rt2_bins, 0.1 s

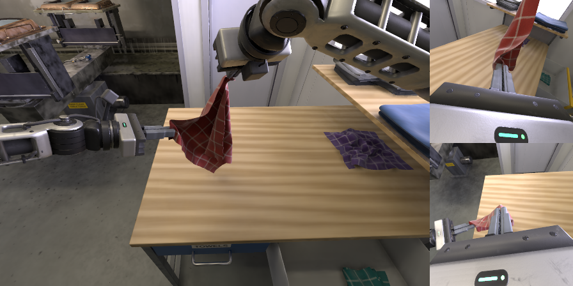R 510 -39 1210, 73 21 -65, 28 -96 1, 2. L 491 120 1059, 46 -83 -32, -87 -49 -1, 2. Base. Head 0 43. Camera 123 0 1361, 73 0 -68, 0 -100 0

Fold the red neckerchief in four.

0 124 128 126 127 131 133 254 126 135 130 130 129 116 254 128 128 128 128 128
